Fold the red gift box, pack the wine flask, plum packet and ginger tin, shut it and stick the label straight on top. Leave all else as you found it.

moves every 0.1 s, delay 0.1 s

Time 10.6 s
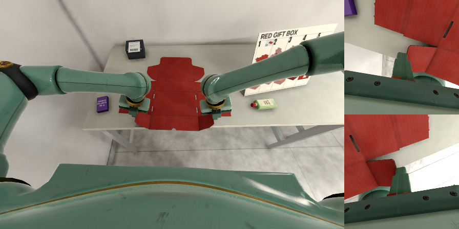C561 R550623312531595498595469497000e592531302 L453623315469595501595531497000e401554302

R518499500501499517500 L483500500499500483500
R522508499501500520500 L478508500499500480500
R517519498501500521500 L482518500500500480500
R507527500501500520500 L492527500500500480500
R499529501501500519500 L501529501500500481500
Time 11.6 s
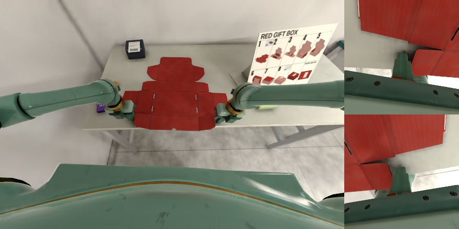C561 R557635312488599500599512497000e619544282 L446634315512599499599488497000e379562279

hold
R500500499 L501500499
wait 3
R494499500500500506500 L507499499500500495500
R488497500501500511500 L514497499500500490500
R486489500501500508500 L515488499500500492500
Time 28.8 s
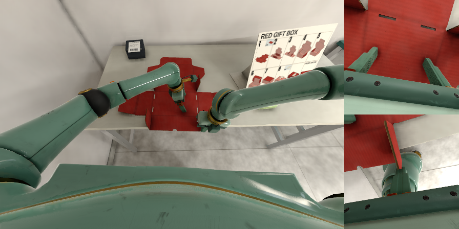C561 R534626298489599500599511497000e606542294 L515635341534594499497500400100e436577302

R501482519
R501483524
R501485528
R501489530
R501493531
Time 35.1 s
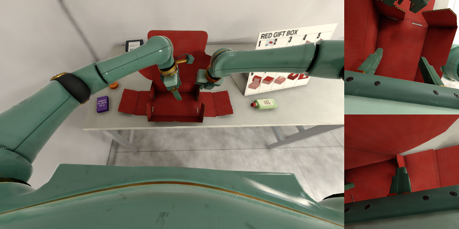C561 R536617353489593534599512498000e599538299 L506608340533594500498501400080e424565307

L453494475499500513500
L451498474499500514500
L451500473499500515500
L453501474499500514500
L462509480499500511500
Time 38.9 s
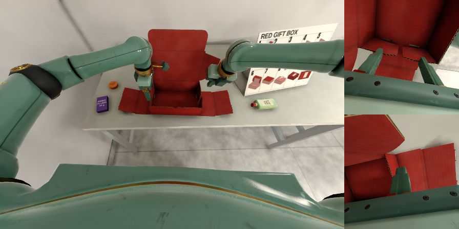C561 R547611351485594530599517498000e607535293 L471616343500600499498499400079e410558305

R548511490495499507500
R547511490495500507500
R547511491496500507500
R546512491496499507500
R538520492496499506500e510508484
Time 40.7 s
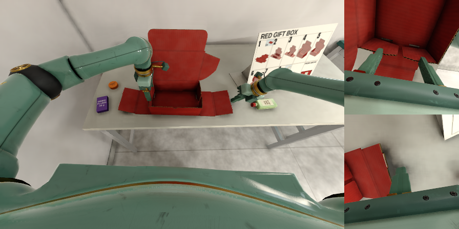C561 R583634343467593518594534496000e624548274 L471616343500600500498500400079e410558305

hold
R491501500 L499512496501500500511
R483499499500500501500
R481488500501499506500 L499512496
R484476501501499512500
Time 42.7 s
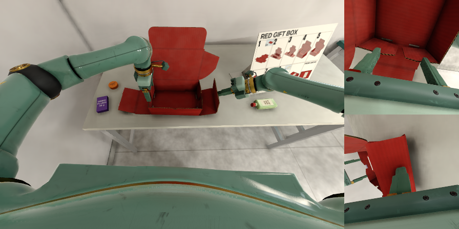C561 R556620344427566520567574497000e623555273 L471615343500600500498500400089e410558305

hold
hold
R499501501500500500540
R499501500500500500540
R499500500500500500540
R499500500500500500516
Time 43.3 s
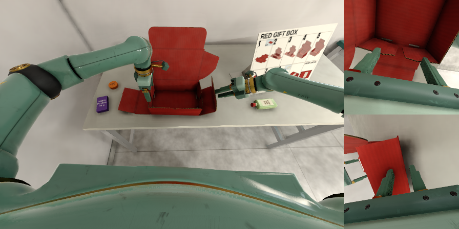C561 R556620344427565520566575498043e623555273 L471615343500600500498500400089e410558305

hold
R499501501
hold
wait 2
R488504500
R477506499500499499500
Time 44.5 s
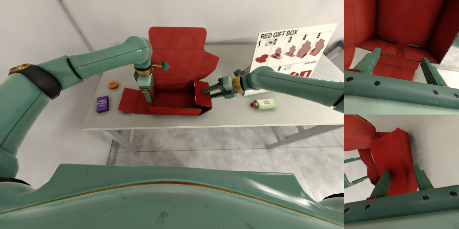C561 R541618343431570520571571497050e620552279 L471615343500600500497500400089e410558305

R470502500499500487500
R478506501499500483500
R487509502500500480500
R494511503501501478500
R495512504502501477500
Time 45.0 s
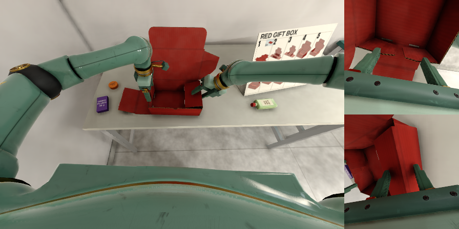C561 R531619343450584520586551498051e608540292 L471615343500600500498500400089e410558305

R495516505502501477500
R496519505502501477500
R496520504503501477500e458501520
R496520504503501479500e461507516
R496514503502501488500e476508509
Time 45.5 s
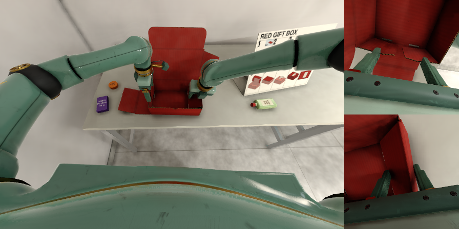C561 R529627345494597525600507497051e589533304 L471615343500600500498500400089e410558305

hold
R497504501500500501500
hold
hold
R507506502499499501490 L499514497501500500491
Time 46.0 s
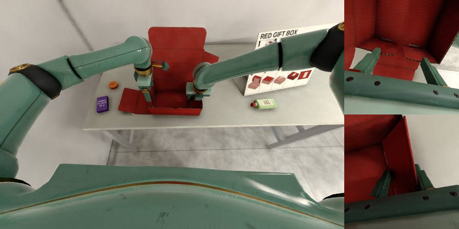C561 R529629345501596526600499497051e582534307 L471615343500600500498500400089e410558305

R515509504499499501490e515510495
R513508504500500501490e514510495
R508504503500501500460
R504501502500500499467
hold
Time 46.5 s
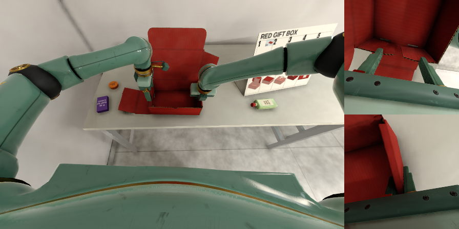C561 R534631346501597526600500497009e587537305 L471616343500600499497499400080e409558305

hold
hold
R497506501500500501506
R497511501
R498517501
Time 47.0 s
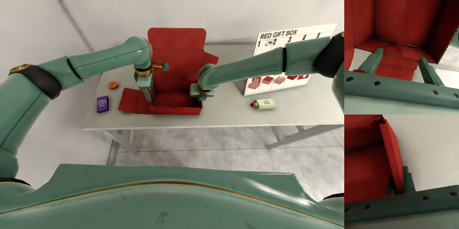C561 R534632346501596526600499498009e586537306 L471616343500600499497499400079e409558305

R498523501499501501506
R498522501
hold
hold
R498516501
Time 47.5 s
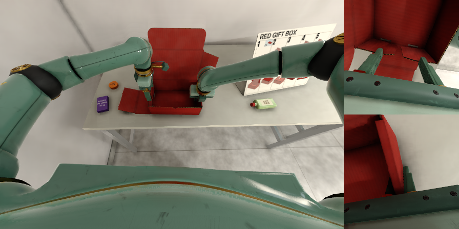C561 R534634347501597526600499497009e586539306 L471616344500600500498500400079e410558306

hold
hold
hold
hold
R497515501500500501514 L499505498501500501460
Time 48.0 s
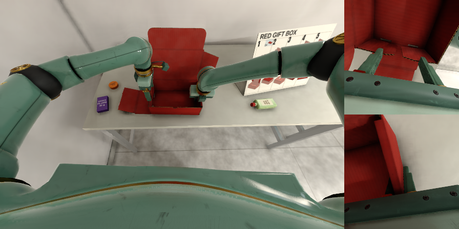C561 R534634347501597526600499497009e586539306 L471616344500600500498500400079e410558306

R497515501500500501504 L497495496501499500460
R498514501 L489481491501496499460
L480472487500491497460
L472485491498480495500e468493485
L468501500496470492500
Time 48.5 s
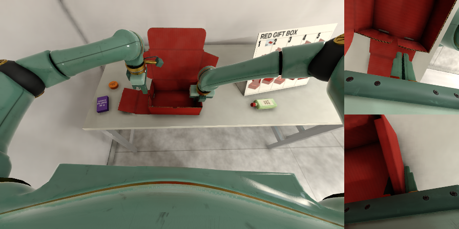C561 R534635346500597524600501498013e586540305 L465608339503600500507500400000e403554304

R500509502 L466510505496465491500
R500506502 L465511506496464491500
R500506502 L465511506496464490500
R500506502 L465510506496464490500
L465510506496465491500
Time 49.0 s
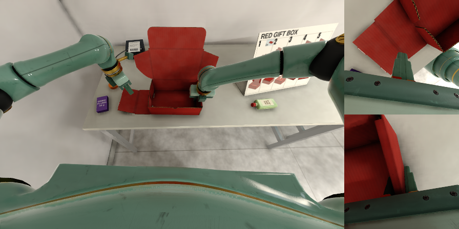C561 R534634346500597525600501498013e587539305 L447612340520598501565488425000e386555291

L466510506497465491500
L465510507497465491500
L465512507497465491500
L469520509497469491500
L475529511497475493500
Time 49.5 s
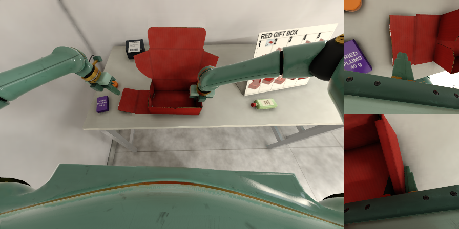C561 R534634346500597525600501498013e587539305 L431617343531595510593473474000e375555277

L485538512498485496500
L495540511500494499500
L500527507
L501511503
hold
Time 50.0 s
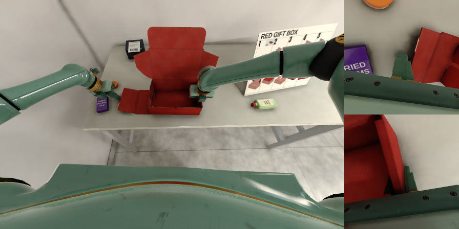C561 R534634346500597525600501497013e587539305 L424633347534593516594466498000e376562276

hold
R500507501501500499487 L508501500500500500500
L515499499500500499500
L517488499500500494500
L515476500500500488500
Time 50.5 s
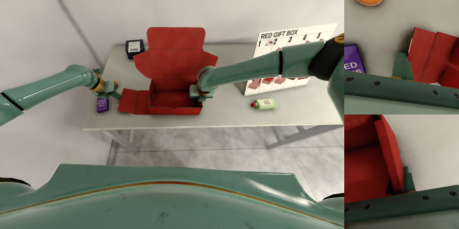C561 R534634346501597525600500498009e586539305 L427633347535592517594465498000e377562276

L520473499499500485500
L523474500499500486500
L526478500500501488500
L526483500500501490500
L520501500500500492500
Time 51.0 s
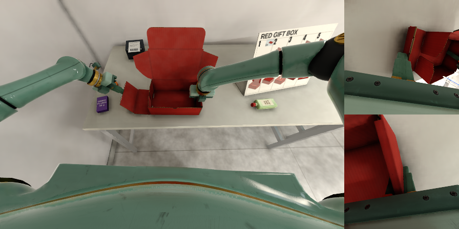C561 R534634346501597525600500498009e586539305 L438620347555582516583444498000e376561275

L511518500499500494500
L507528500499500496500
L506526500500500496500
L509508500500500494500
L511489500500500491500
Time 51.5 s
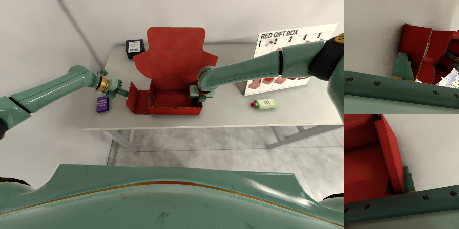C561 R534634346501597525600500498009e586539305 L444628347563576516577437498000e379567276

L515480500500500489500
L516480500500500490500
L511487500500500494500
hold
hold
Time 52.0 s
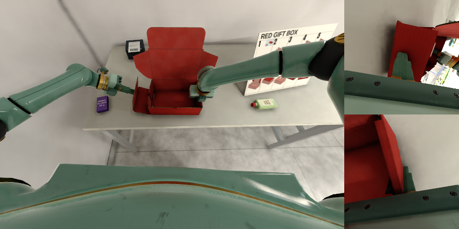C561 R534634346501597525600500498009e586539305 L450619347573566516567426498000e378567275

L501501500
L501501500500501500540
L501501500500501500540
L501501500499500500540
L500501500499500500516
L500502500500500500500
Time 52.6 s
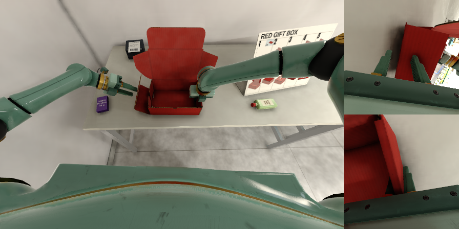C561 R534634346501597525600500498009e586539305 L450619347574566516567426498043e379567275

hold
L502502500
L510504498
L519506496
L526502494500499502500e504499507
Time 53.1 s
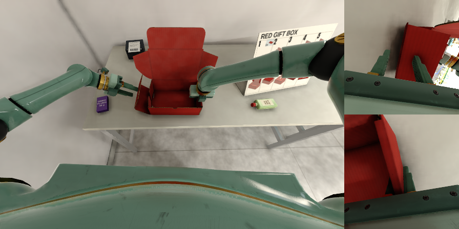C561 R534634346501597525600500499009e586539305 L451620346574566516567425499050e379568275

L529496494500500503500
L530492494500500506500
L530493495500500509500
L531497496500500511500
L530502499500500513500
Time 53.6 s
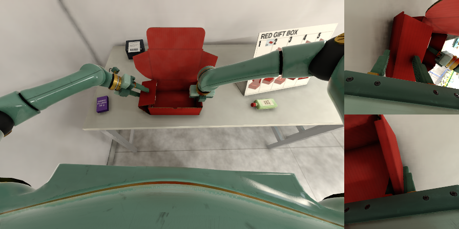C561 R534634346500597525600500499009e586539305 L466618344568571517572431499050e382566280

L522507500500500516500
L513510502501500520500
L506511503502499522500
L504511504503499523500
L504515504503499523500
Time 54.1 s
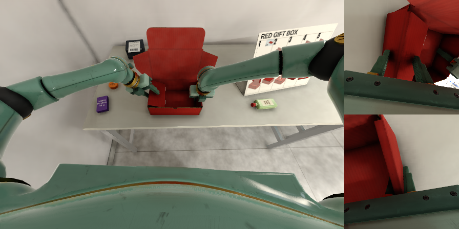C561 R534634346501597526600500499009e586539305 L475620344543588518590457498051e392563293

L503519505504499523500
L503520504504499522500
L503519504504499520500
L503512503502499513500
L502507502501500505500
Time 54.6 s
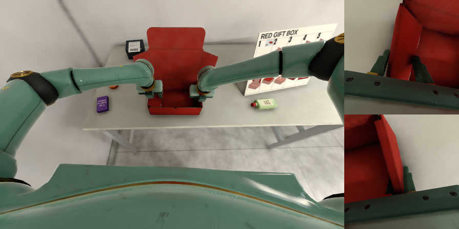C561 R534634346501597525600500498009e586539305 L476628345504597525600496499051e408561303

hold
hold
R500506500501501501500
L500503500499500499490
L492506502499500499490
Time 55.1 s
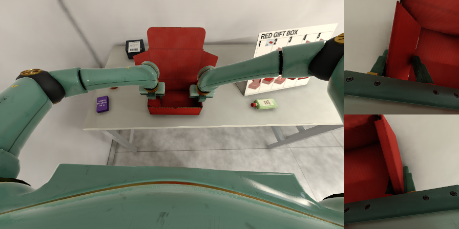C561 R534634346501597525600500498009e586539305 L476629346499596527600501499051e411561304

L486508504499501499490
L485507504499501500460
L490504503
hold
hold
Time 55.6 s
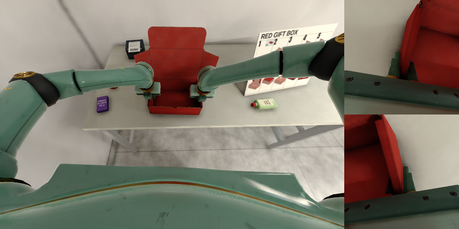C561 R535634346501597525600500497009e587539305 L471631347500597526600500498009e407562303

hold
L501507500500499500497
L501513500
L501520500
L501526500500500500506
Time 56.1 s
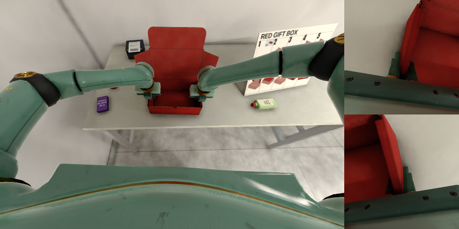C561 R534634346501597525600500497009e586539305 L471631347500597526600501498009e407562303

L501527500499500500506
hold
hold
hold
hold
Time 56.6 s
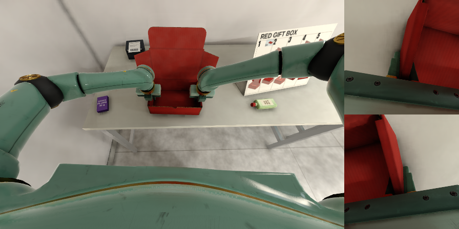C561 R534634346501597525600500497009e586539306 L471634348500597526600501498010e408564303

L501515500500499499500
hold
R499506501501500501531 L501515500500499499531
R500506502501499501500
R500506504501498501500
hold
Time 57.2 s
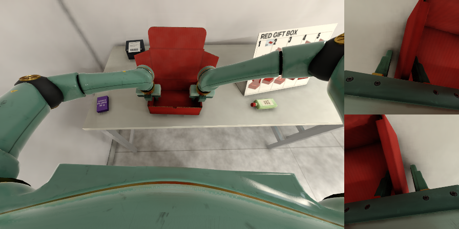C561 R534634346500597525600500498040e587539306 L471634347501597525600499498041e408564302

R502507504
R502507504500500500500
R502506503 L499512501
R502502503 L499505501
R502495503 L499495501
R502479503 L500477501
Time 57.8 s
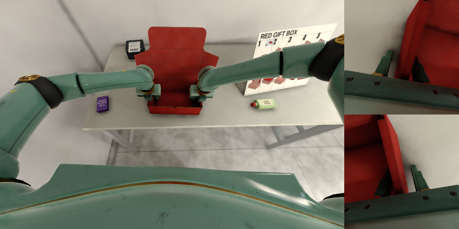C561 R534634346500597526600501499040e587539305 L471634347501597524600499498041e408564302

R500461500 L500460501
R500452498 L500452499
R500452499e506466494 L499452499
R500453500 L499453500
R500456500 L500456500
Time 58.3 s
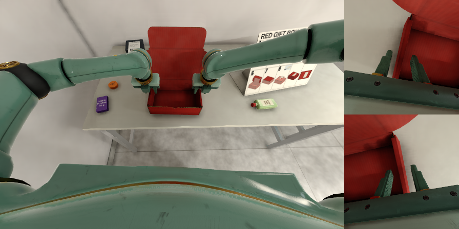C561 R534615347500596526600501499040e590527303 L471615347501596526600500499041e405554304

R500473498 L500472499
R500490499
hold
hold
hold
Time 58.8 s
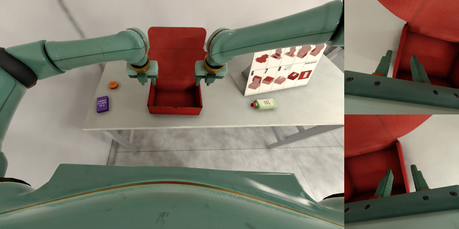C561 R534603347500597526600501498040e592519300 L471603347501597526600500499041e404547305

L500499499
R500500499
hold
R500500498
hold
